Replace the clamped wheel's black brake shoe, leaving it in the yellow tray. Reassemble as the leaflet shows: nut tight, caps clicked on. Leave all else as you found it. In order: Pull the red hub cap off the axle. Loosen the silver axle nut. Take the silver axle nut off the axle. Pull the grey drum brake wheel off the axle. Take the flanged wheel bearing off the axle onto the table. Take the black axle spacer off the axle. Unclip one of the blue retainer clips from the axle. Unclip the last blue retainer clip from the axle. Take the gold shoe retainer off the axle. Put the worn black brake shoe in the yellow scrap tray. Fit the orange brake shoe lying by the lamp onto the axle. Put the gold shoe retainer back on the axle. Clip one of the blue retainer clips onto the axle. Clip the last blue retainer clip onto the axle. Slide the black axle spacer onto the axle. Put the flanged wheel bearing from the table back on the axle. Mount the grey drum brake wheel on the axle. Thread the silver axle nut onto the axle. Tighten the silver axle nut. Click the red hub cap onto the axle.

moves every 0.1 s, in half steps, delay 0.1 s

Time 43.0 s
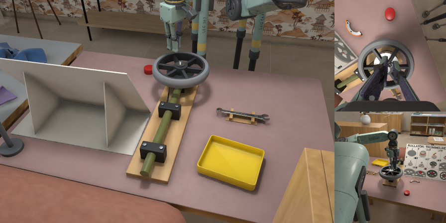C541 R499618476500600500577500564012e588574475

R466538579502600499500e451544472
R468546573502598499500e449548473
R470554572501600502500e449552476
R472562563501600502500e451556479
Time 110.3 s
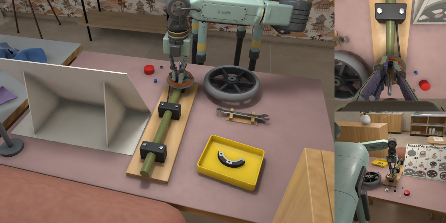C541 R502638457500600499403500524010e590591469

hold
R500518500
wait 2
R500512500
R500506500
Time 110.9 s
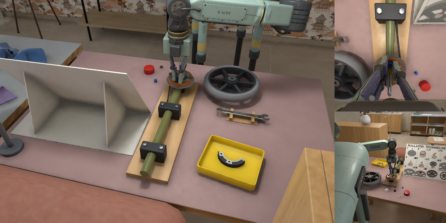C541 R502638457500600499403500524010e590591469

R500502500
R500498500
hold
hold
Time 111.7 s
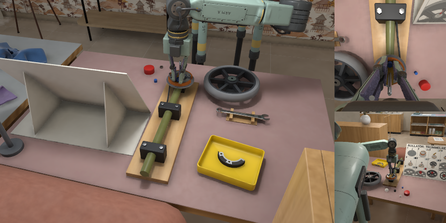C541 R502637457500600500403500524016e590591469

hold
hold
R500486500
R500462500
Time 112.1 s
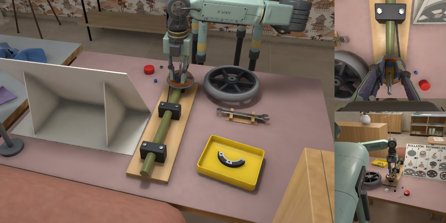C541 R502637457500600500403500524026e590591469

R499434503
R496416505
R485422517
R469450537
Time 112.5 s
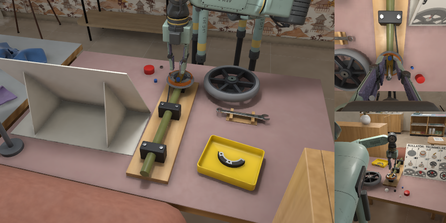C541 R502624457500600499403500524026e589585471

R454488554
R444528565
R444560565
R450578559
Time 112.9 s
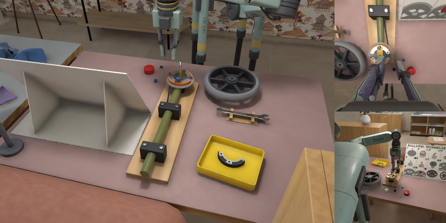C541 R493620468500600499403500524026e580581471

R459590550
R466594543
R472588535
R477570524
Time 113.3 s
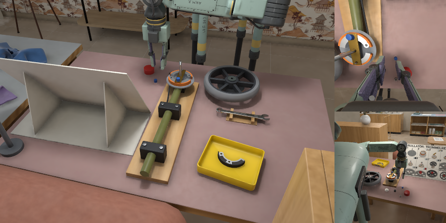C541 R483641480501600499403501524026e571589467

R486548516
R494530509
R498514501
R498504501
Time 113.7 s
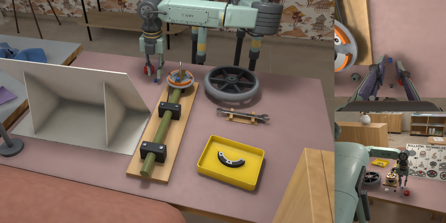C541 R480651483500600499403500524026e569592466

hold
hold
hold
R502514499
R502528499
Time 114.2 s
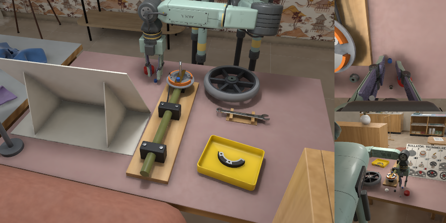C541 R480651483500600500403500524026e569592466

R500530500
R500522500502502499474
R500512500
R500506500500500500500
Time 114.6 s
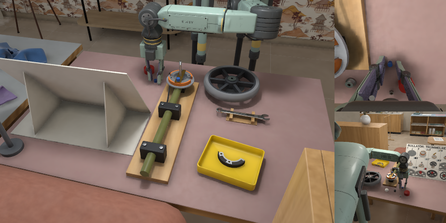C541 R480656483500600500403500524025e569595466

hold
hold
hold
R502476499
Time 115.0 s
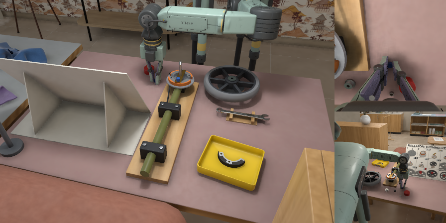C541 R480657483500600500403500524012e569595466

R503448498
R511422495
R522410490
R541412483
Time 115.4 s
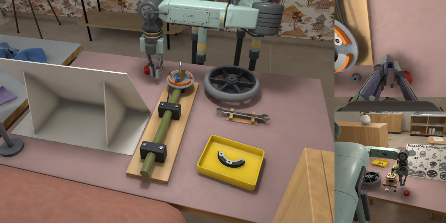C541 R482645482500600500403500524011e572589468

R560428475
R578456469
R586482464
R578500469
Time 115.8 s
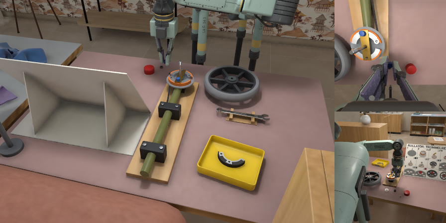C541 R493632478500600500403500524011e582585469

R557510478
R530508488
hold
hold
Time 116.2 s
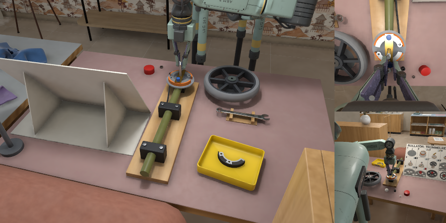C541 R505633472500600500403500524011e595588471

hold
R500510500
R502518499
R502522499
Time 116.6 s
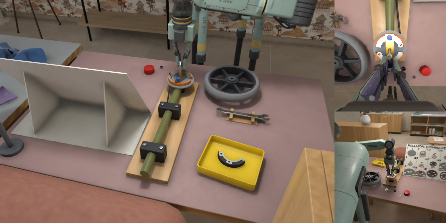C541 R506634472500600500403500524011e595588471

R500522500
R500522500
R500520500
hold
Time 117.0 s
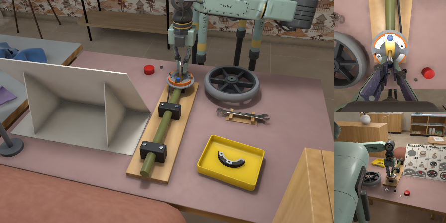C541 R506637472500600500403500524011e595590470

R500518500
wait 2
R500514500
R500508500
R500502500
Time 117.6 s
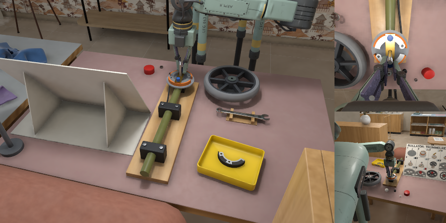C541 R506637472500600500403500524011e595590471

R500498500
hold
hold
R498498501500498500515
hold
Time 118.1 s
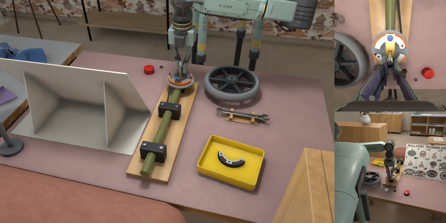C541 R506637472500600500403500524011e595590471

hold
hold
R502500499
hold
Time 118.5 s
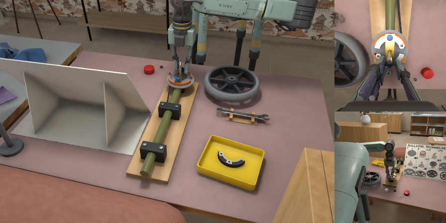C541 R506637472500600500403500524026e595590471

R501490502
R499472503
R491464515500500500506
R478472540e479474504
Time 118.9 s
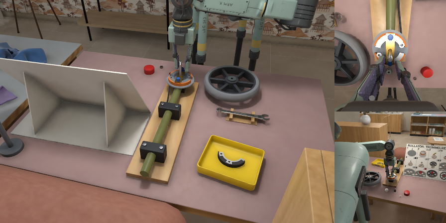C541 R506633473500600500403500523026e594587471

R469496563e469478501
R462524574
R465550571
R470570557
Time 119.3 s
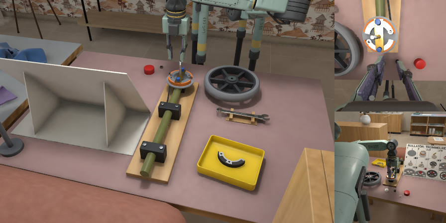C541 R500633484500600500403500524032e588584471

R481574541501502502500
R491562520
R497544507
R498526501
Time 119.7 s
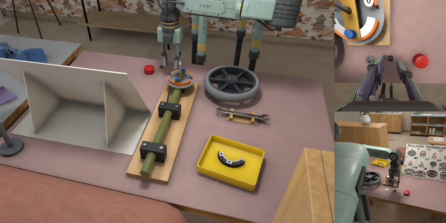C541 R495647493500600500403500524032e582588468

R500514500
hold
hold
hold
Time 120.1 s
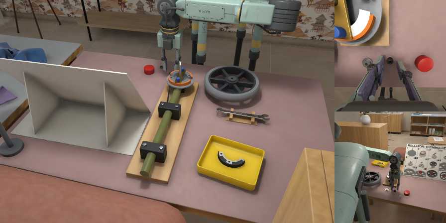C541 R495651493500600500403500524032e582590468

R499514498
R499528498
R500530500
R500520500500500500468
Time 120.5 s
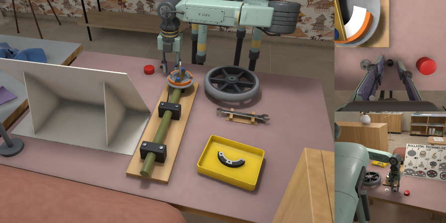C541 R495656493500600500403500524032e582592467

R500510500
R500506500
hold
hold
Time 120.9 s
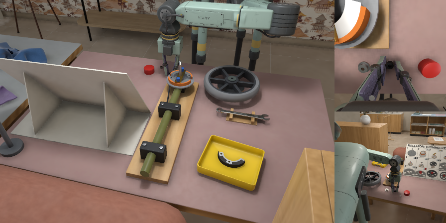C541 R495657493500600500403500524018e582593467

hold
hold
hold
R500474500
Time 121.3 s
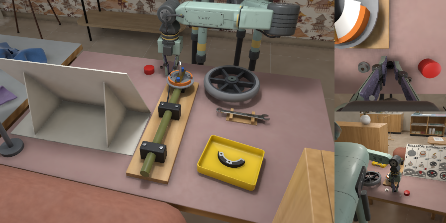C541 R495657493500600500403500524016e582593467

R501444497
R503420493
R504408488
R506404477
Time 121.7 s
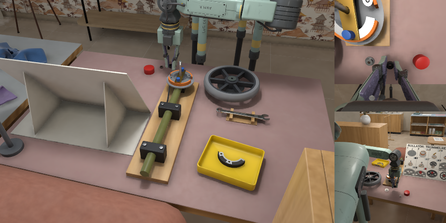C541 R496642492500600500403500524016e583587469

R509408466
R515420450
R520432435
R526454419
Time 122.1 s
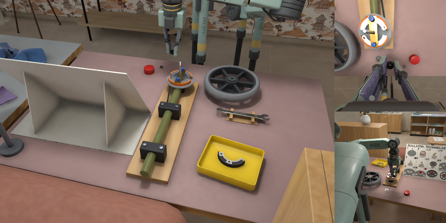C541 R499624482500600501403499524016e587582472

R526474412
R523492421
R518500439
R510504467
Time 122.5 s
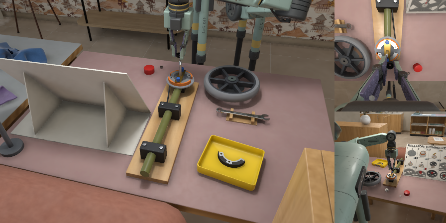C541 R503621466500600501403500524016e590584472

hold
hold
R500500500
R500502500
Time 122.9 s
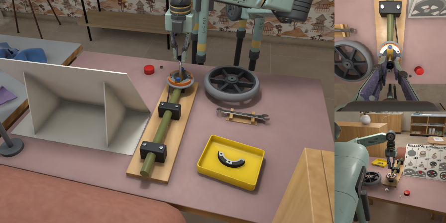C541 R504621465500600500403500524016e591584472

R500512500
R499522498
R499528498
R500526500
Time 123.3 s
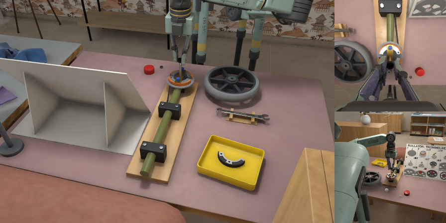C541 R504624464500600500403500524016e591585471

R500514500
hold
R500506500
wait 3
R502504499
R503504501
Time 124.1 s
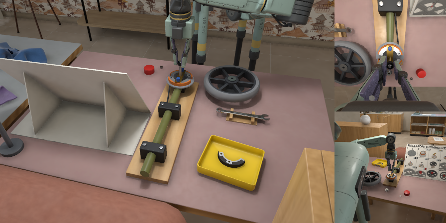C541 R504626464500600500403500524016e591586471

hold
hold
R498500501
hold
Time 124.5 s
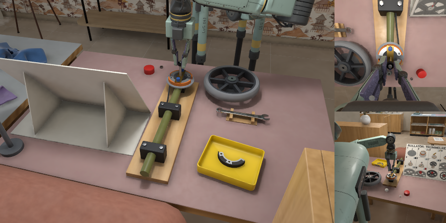C541 R504627464500600500403500524016e592587471

hold
hold
R500514500
R500532500
R500542500
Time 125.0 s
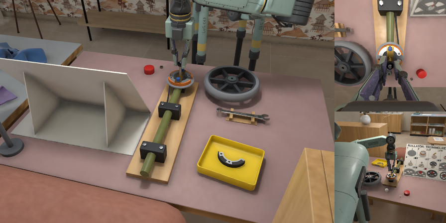C541 R504628465500600500403500524016e592587471

R500540500
R500530500
R500524500
R500512500
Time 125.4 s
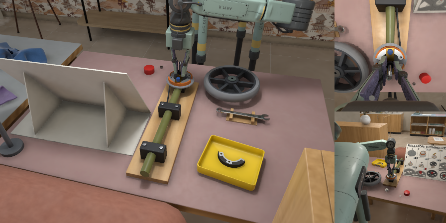C541 R504636464500600500403500524016e593591470

R500506500500498500516
hold
R500500500500500500500
R500500500
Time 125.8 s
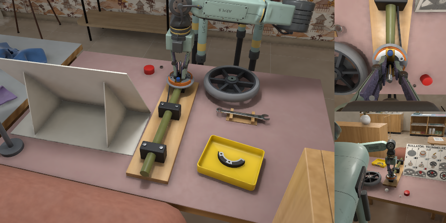C541 R504638464500600500403500523020e593592469

hold
hold
hold
hold
R500476500
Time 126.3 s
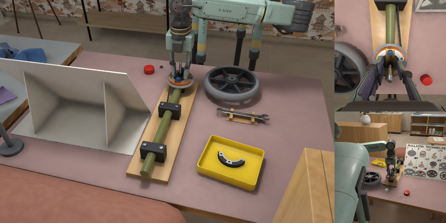C541 R504638464500600500403500524032e593592469

R500448500
R500422500
R499416503e490454514
R503436512
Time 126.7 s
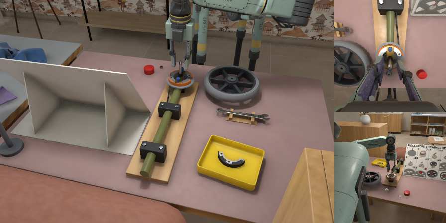C541 R504626464500600500403500524032e592587471

R507468526500500500506
R515512545
R519544562
R521568570
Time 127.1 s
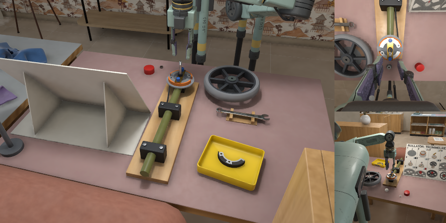C541 R506624474500600500403500524038e595583473

R521578565
R517584560
R516584554
R513570542
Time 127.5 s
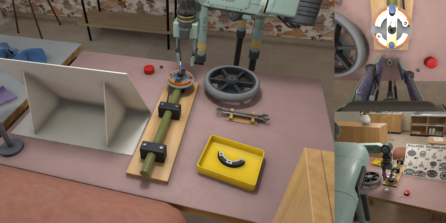C541 R510639485500600500403500524038e598588472

R510552530
R505532518
R502518511
hold
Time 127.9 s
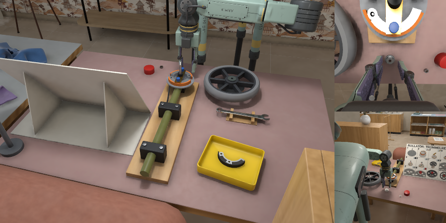C541 R512649491500600500403500524038e600592471

hold
hold
R501516497
R501530497
R502530499
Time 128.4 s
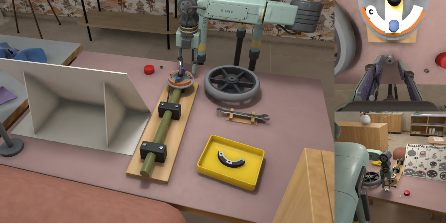C541 R512651491500600500403500524038e600593471

R500522500500502500462
R500514500
R500506500500500500500
R500502500
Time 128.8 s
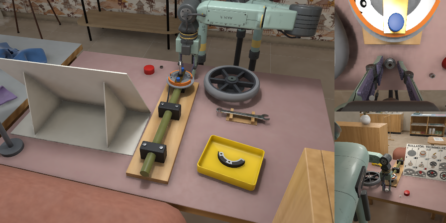C541 R512656491500600500403500525033e600596470

hold
hold
hold
hold
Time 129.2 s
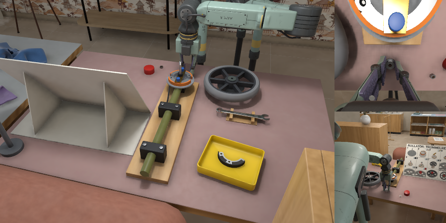C541 R512656491500600500403500524021e600596470

R500476500
R499450498
R498426494
R498412489
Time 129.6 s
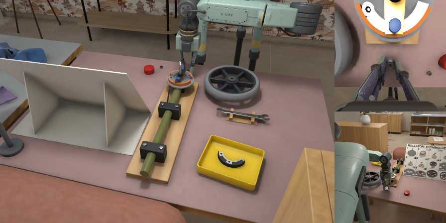C541 R512649491500600500403500524020e600592472

R494408480
R490410470
R485420455
R481432441
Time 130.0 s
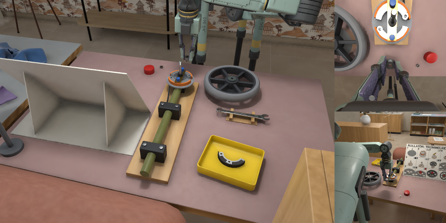C541 R511632487500600500403500524020e599586473

R478452426
R476470418
R479486428
R484494446
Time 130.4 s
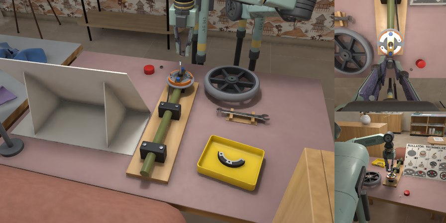C541 R506621472500600501403500524020e593583473

R489498469
hold
hold
hold
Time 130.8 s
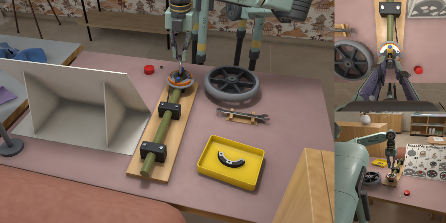C541 R504620465500600501403500524020e590583472

R500512500
R502524499
R502530499
R500526500
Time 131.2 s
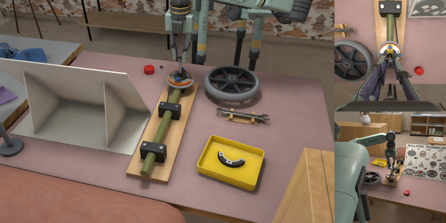C541 R504623465500600500403500524020e591585471

R500516500
hold
hold
hold
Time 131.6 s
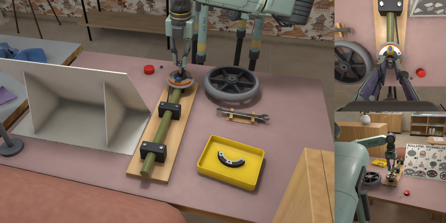C541 R504626464500600500403500524020e592586471

R500518500e503500501
R500536500
R500538500
R500530500
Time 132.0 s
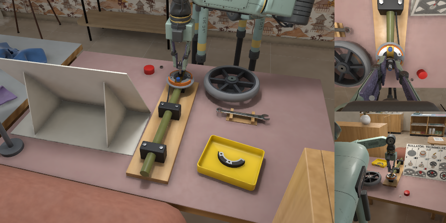C541 R504630464500600500403500524020e592587471

R500518500
R500508500500500500518
hold
hold
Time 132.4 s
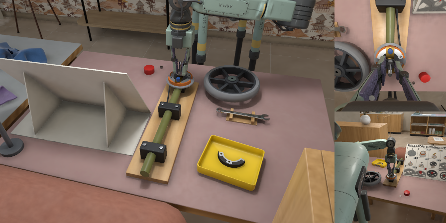C541 R504634464500600500403500524020e593589470

hold
hold
hold
hold
